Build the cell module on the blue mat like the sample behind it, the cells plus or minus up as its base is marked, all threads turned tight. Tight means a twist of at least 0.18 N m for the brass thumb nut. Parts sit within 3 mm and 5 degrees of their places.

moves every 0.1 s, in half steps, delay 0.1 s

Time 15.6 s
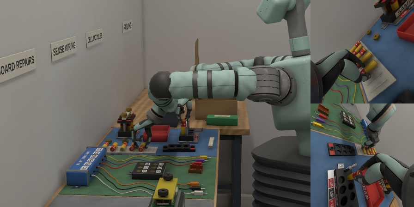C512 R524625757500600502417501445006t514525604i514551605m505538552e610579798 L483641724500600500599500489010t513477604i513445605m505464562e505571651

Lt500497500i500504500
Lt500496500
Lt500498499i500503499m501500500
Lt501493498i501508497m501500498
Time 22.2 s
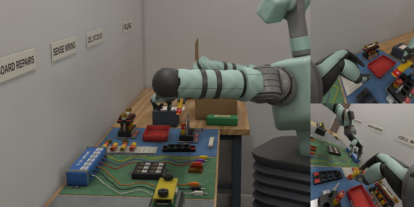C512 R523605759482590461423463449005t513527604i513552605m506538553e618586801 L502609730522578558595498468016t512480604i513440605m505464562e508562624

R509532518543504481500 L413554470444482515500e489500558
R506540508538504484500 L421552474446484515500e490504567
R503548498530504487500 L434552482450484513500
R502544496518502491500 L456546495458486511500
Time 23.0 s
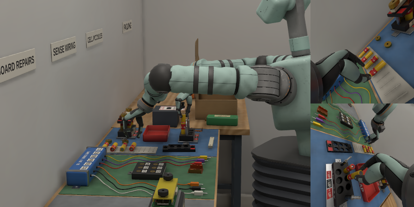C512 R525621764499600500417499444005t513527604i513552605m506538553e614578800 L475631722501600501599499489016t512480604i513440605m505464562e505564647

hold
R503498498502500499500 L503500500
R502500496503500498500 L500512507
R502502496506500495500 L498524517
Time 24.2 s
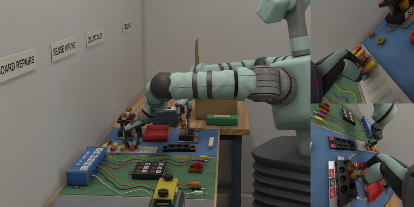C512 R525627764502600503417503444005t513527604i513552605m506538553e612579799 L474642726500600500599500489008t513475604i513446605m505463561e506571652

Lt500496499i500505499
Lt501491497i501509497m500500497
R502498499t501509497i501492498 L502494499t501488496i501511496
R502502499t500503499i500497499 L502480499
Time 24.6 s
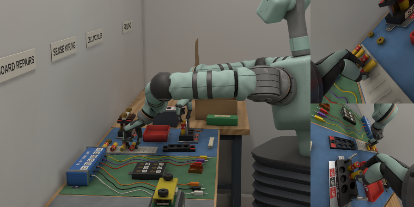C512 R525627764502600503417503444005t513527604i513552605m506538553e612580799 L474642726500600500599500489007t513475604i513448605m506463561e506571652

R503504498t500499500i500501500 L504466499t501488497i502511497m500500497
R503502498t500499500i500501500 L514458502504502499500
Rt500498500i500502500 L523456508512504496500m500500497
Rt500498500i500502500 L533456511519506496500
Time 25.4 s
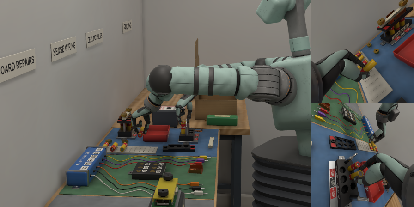C512 R525627763502600503417503444012t513522604i513556605m506538554e612579799 L484627730505598520598498482005t513474604i513448605m506463555e505564644

R500436493485500506500m500500505 L563464521536512491500
R497424490472498513500m500500505 L563464521536512491500m500499498
R493418488459496518500 L560466520537512490500
R491414484451494521500 L557468520534510489500
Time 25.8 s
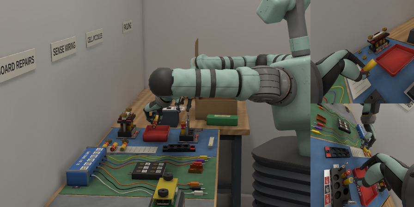C512 R524613762497600491417492444018t513518604i513561605m506537560e614576801 L498620735515588545596498473006t513474604i513448605m506463553e505566636

R490418480449494523500 L553470518531510492500
R491446477453496520500 L546474515527508493500
R491478474457496519500 L540478513524508492500
R489502476466498515500 L534480512521506494500e500516497
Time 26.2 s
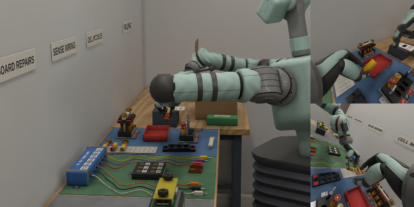C512 R521596756481586453424457451019t513518604i513561605m506537562e616587800 L511613740525572565594499465006t513474604i513448605m506462552e506571631

R492518479476500511500 L529484509518504497500e500512500
R498514487486500508500 L518490504e500510500
hold
R503498498 L502496499502502499500
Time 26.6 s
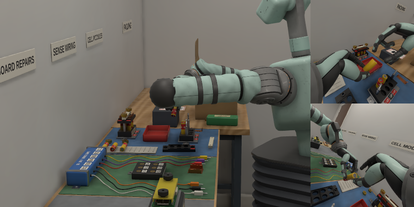C512 R519599752476577441428445458019t513518604i513561605m506537562e616594798 L515610742528565571593500463006t513474604i513448605m506462552e506573631

hold
L502496499500500500500
hold
hold
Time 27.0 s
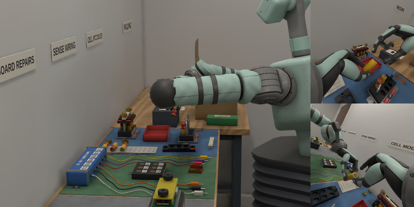C512 R519599752475577441428444458019t513518604i513561605m506537562e616595797 L515610742529564571593500462006t513474604i513448605m506462552e506573631

R500508490497498500500 Lt500489497i502512496
R497518482494496499500t500503500i500498500
R495518484t500502500e489510488 L502498499
R498514487t500506499i500494499m500500499
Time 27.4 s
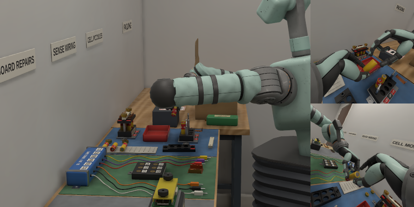C512 R518602750477575438429444458017t513519604i513560605m506537562e615597796 L515610742529564571593500462006t512474604i513448605m506462552e506573631

R500508490t500504500i500497500m499500500
R501502494i500496500
Rt500502501
Rt500503500i500496500m500500501
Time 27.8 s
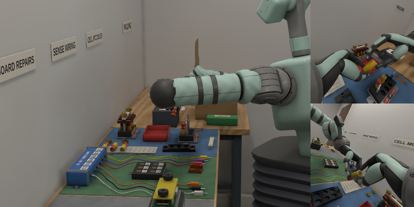C512 R518604748477575438429444458011t513523604i513556605m505537562e614597795 L515610742529564571593500462006t512474604i513448605m506462552e506573631

Rt500504500i500496500
Rt500504500i500496500
Rt500502500i500499500
R503498498t500506498i501494498m500500498
Rt501511496i502490496m500500497 Lt501491497i502509497
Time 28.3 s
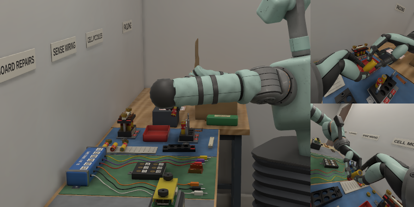C512 R518604748477575438429444458007t513525605i513553605m505537563e614597795 L515610742529564571593500462006t512474604i513448605m506462552e506573631

Rt501512496i502489496 Lt500497499i500503499
Rt501512496i501489496m500500497 Lt500501500i500499500
Ri501489497 Lt500501500
R503496500m500500497 Lt500502500i500498500
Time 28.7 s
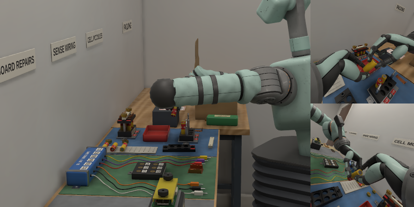C512 R518604748477575438429444458005t513526604i513552605m505537559e614597795 L515610742529564571593500462008t512475604i513447605m506462552e506573631

Lt500502500i500498500
Lt501503500i500497500
Rm500500498 Lm500501502
Li500498500m500502506
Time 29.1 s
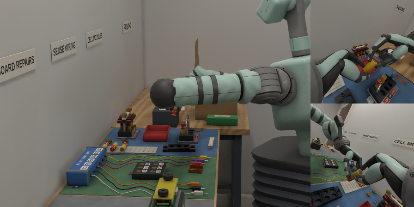C512 R518604748477575438429444458005t513527604i513553605m505537557e614597795 L515610742529564571593500462012t512478604i513444605m506462552e506573631

Lm500501507
R504496502i502488496m500500498 L500494497t500502500i500497500m500501506
R512496516503500500500 L496480481i500498500m500500504
R521494532508500497500 L485468464498500501500t500502500
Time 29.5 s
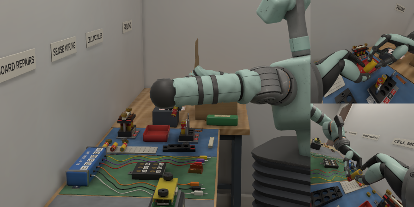C512 R518604749477575438429444458005t513527604i513552605m505537554e615597796 L515609741529564571593500462014t513479604i513441605m506464560e506571629

R532478536521502492500m500501499 L457478455484496505500m499500502
R541464535536504485500 L430498452469490508500
R547474537544504482500 L410522460458486511500
R549496539547506480500 L398540466450484513500
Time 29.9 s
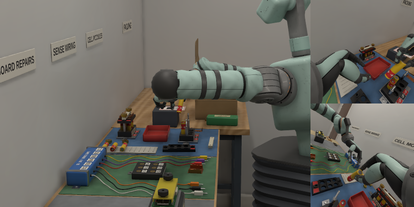C512 R524601756481585452425456451005t513527604i513552605m505538553e619588801 L505607732524573564594499466015t513480604i513441605m505464562e508564623

R535530527549506479500 L395546469445484513500
R518558511547504480500 L396548470446484515500e490492560
R507568502538504484500 L400550472446484515500
R500568497529502489500 L412548478449484515500
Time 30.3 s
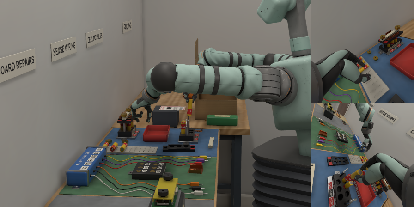C512 R532608763494599486418487444006t513527604i513552605m505538553e622575805 L481618724511594533597497478015t513480604i513441605m505464562e506560631

R502556496517502492500 L440548493458486514500
R503538498 L468544507468490511500
R503518498t500509498i502490497 L489524508482494506500
Rt500505499i501494498
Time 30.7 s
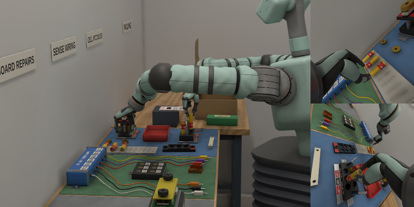C512 R532621763500600500417500445006t513527604i513552605m505538553e619577803 L466629722501600502599499488015t513480604i513441605m505464562e505564646

Rt500504499i501495498 L504498499
Ri500495499m500500501 L503498498
L502500499
R500498503493500498500m500499502 L500512507
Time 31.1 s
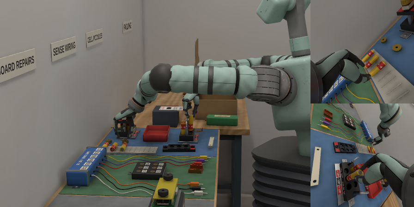C512 R532621763500600500417500445007t513526604i513553605m505538553e619578803 L466630722500600500599500489015t513480604i513441605m505464562e505564648

R498500504489500496500 L498528514
R498504501t500506499i501493498e495504496 L498538517
R500506500497500500500e496502498 L500540513t500498500i500503500
R503510498t500507499m500501500 L501530504501502502500t500497499i500504499
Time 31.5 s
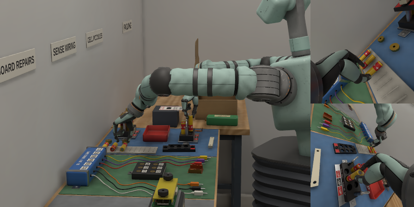C512 R531623763502600495417499445006t513526604i513553605m505537555e618579803 L465637725500600500599500489015t513480604i513441605m505464562e506569653

R503514498t501507498m500501499 L503520500t500499500i500502500
R502512499 L502510499t500496500i500505500
R503512500 L502502499t500498501
Lt500497500i500505500
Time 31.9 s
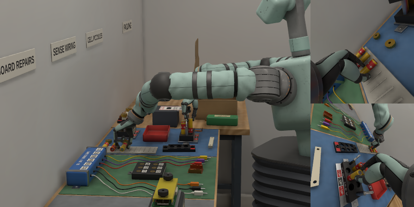C512 R531626763502600494417498445006t513526604i513553605m505538554e618580803 L465642725500600500599500488012t513478604i513444605m505464562e506572653

Lt500496500i500504500
Lt500496500
L502498499t500498499i500503499
R502498499t501505499i501495499 L502494499t501494498i501508497m500500499
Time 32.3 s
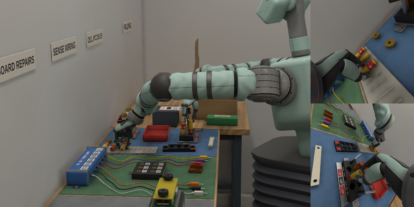C512 R531627764502600494417498445006t513526604i513553605m505538554e619581803 L465642725499600500599501488007t513475605i513447606m505464562e506572653

R502502499t500502500i500498500 L503482500t501489496i502513495m501500497
R502506499t500499500i500501500 L506466501t501488497
Rt500499500i500501500 L512458506506500498500t501487496m500500497
R503498498t500498500i500502500 L520456513512502496500m500500497
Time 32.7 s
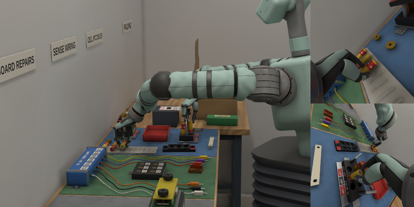C512 R531628764502600494417498445007t513525605i513553606m505538554e619582803 L465639726499600500599501488006t513475604i513450605m506464560e506570653

Rt500497500i500503500 L527456520518504494500e499480486
R502494499t500497500i500503500 L536456525525508494500t501488497m500500497e498482481
R502480499 L543458531531510492500
R500462500m500499503 L549460536536510491500
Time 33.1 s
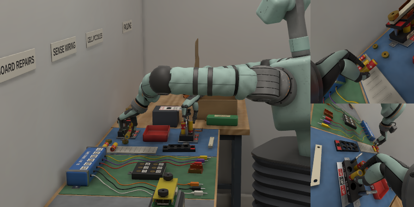C512 R531628763502600494417498445012t513522605i513556606m505538554e619582803 L471630730504599514599499484006t513475604i513449605m506464557e505565649

R493448500495498504500t500496500i500504500m500500505 L552464536537510490500m500500498
R481438504488498507500m500500505 L550464537537512490500
R458430511477498512500 L550464537536512491500
R440426517466498518500t500498500m500499504 L550466537536510491500
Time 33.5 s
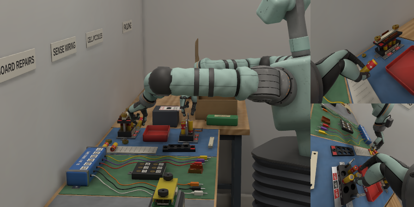C512 R529618764499599490417494444016t512519605i513560606m505537558e618578803 L482622740513591540597497476006t513475604i513449605m506464554e505566643

R429422518460496520500 L547468537536510491500m500499499
R428424516459496523500 L542470533531510492500
R434440509459498523500 L537474527527510493500
R444460499463498520500 L535476524525508494500e501518502
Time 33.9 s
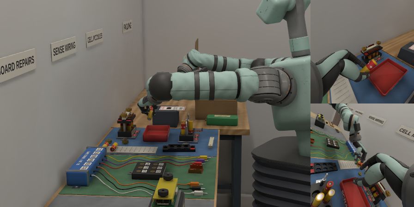C512 R513601767487592462422467447018t512518605i513561606m505536562e608581796 L492615748522577560595498468006t513475604i513449605m506463553e505570641

R462492486470498517500 L528478521522506496500e501516504
R482518479478500514500e477544465 L525484517518504497500
R495518486 L516490511510502497500
R501504494497500502500
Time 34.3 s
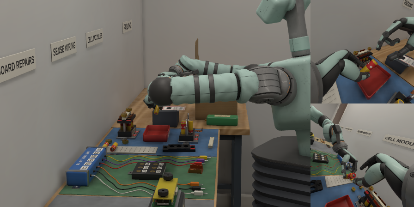C512 R503599764476577441428445457018t512518605i513561606m505536562e600588787 L499610754528565571593500463006t513475604i513449605m506463553e505574640

R503498498498500501500
hold
R503498498
R502506493497502502500
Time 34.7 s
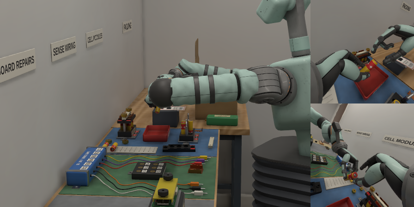C512 R503599764476576440429444458018t512518605i513561606m505536562e600588787 L499610754528564571593500463006t513475604i513449605m506463553e505574640

R500516487494502505500t500503500i500497500
R499518486496502505500t500505499i500495499
R499514486t500503500i500497500
R500506490t500505500i500495500
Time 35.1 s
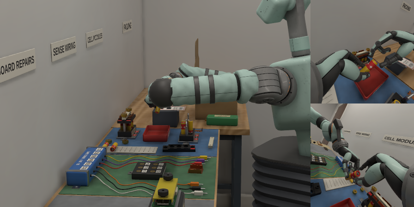C512 R502602762473574439430441460015t512520604i513559605m505536562e600592786 L499610754528564571593500463006t513475604i513449605m506463553e505574640

R502502493i500496500
Rt500504500i500495500
Rt500504500i500495500
Rt500501500i500499500
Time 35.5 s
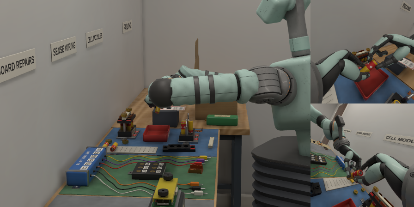C512 R502604760473574439430441460008t513524604i513554605m505536562e600593785 L499610754528564571593500463006t513475604i513449605m506463553e505574640

Rt501504499i501495498
Rt501509497i501490496m500500498
Rt501512496i502488496m500500497
Lt501491497i501508497
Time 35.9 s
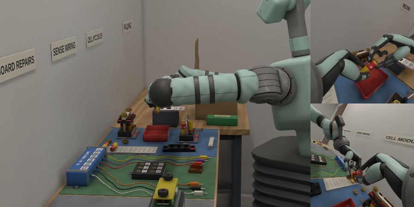C512 R502604760473574439430441460006t513526604i513552605m505536561e600593785 L499610754528564571593500463006t513475604i513449605m506463553e505574640

Rt501512496m500500497 Lt500497499i500503499
Ri502488496m500500497 Lt500501500i500499500
Rt501511497 Lt500501500i500499500
Rm500500497 Lt500502500i500498500
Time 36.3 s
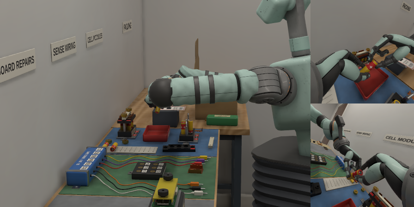C512 R502604760473574439430441460005t513527604i514552605m506536557e600593785 L499610754528564571593500463008t512477604i513448605m506463553e505574640

Lt500502500i500498500
Lt500502500i500498500
Rm500500498 Li500497500m500500502
R506498501 L502494496t500502500i500496500m500500505
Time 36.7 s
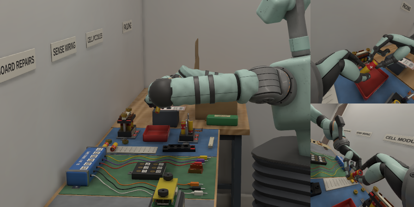C512 R502604760473574439430441460005t513526604i514552605m506537555e600593785 L499610754528564571593500463012t512479604i513445605m506463553e505574640

R516502515502500499500 L496480481i500496500m500501506
R530504527508500497500 L485468464498500501500i500497500m500501506
R553498525522502489500m500501499 L465478449485496504500m500500505
R575494517537504483500 L441498441470492507500
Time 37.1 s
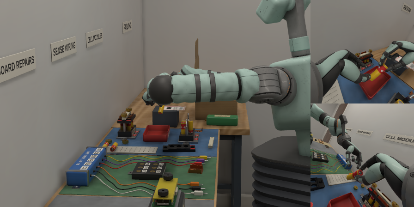C512 R506605764474578443428445458005t513526604i514552605m506537554e603594788 L496606749528566570593500463014t512480604i513442605m506464560e505571636

R590494513544504479500 L424520442457488509500
R592498514547504475500 L415538446450486513500
R584508512548504474500 L411548447444484515500
R569522506547502475500 L409550448444484515500
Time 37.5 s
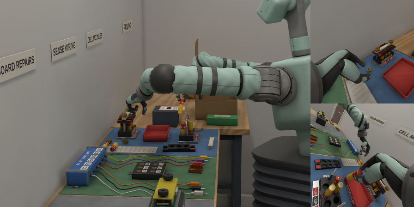C512 R525606769487595473419474447006t513526604i514552605m506537553e618585802 L478613735516587546596497473015t512480604i513441605m506463562e506562634

R541544502538502481500 L415550453446484515500e497502562
R514560499528502487500e489492496 L427552462451484514500e497508570
R503556498516500491500 L450550483458486511500
R502540499 L473544500467490509500
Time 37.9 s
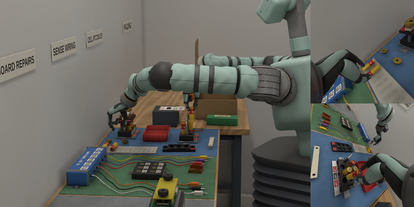C512 R533618770500600499417499445006t513526604i514552605m506537553e622579804 L459627725503600508599498486015t512480604i513441605m506463562e506563649

R503520498 L491524504482496509500
hold
hold
L504498499500500500500
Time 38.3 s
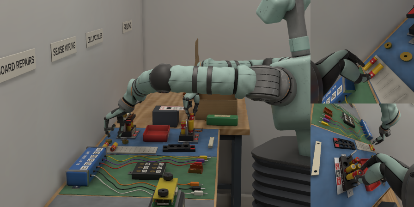C512 R533621770500600499417500445006t513526604i514552605m506537553e622581804 L457630726500600500599500488015t512480604i513441605m506463562e506565654

L503498500
hold
hold
hold
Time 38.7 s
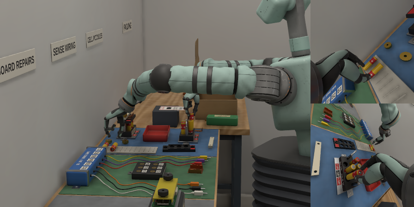C512 R533621770500600499417500445006t513526604i514552605m506537553e622581804 L457630726500600500599500488015t512480604i513441605m506463562e506565655

hold
L503494498
hold
hold
Rt502512496i501489496
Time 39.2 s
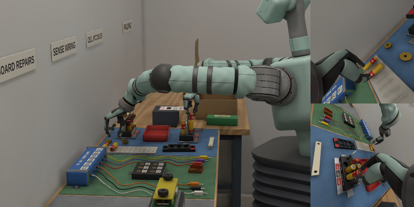C512 R533621770500600499417500445006t513526604i514552605m506537553e622581804 L457630726500600500599500488015t512480604i513441605m506463562e506565654

hold
R502498499503500500500 L502504503
R498500501504500499500 L500518510
R498504501504500499500t501507498i501492498 L498532514500498500500
